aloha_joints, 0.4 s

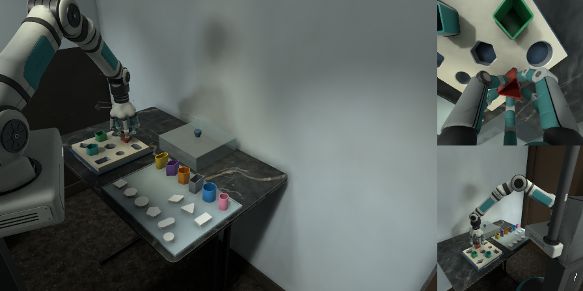R joints -59 53 82 0 45 45, 380 531 817, 0 0 -100, 97 24 0, 30, tips 0 -20 146, 29 -8 146, 17 23 146, -12 17 146, -28 -7 146. Torso joints 681. Base. Camera 255 -662 1455, 37 77 -51, 91 -41 4
[-1.026, 0.924, 1.437, 0.003, 0.780, 0.783, 0.19, 0.000, -0.020, 0.146, 0.029, -0.008, 0.146, 0.017, 0.023, 0.146, -0.012, 0.017, 0.146, -0.028, -0.007, 0.146, 0.681, 0.000, 0.000, 0.000]

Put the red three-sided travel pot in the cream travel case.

[-1.025, 0.938, 1.434, 0.003, 0.769, 0.782, 0.10, 0.000, -0.012, 0.142, 0.020, -0.010, 0.143, 0.008, 0.018, 0.143, -0.005, 0.011, 0.142, -0.020, -0.006, 0.143, 0.681, 0.000, 0.000, -0.001]
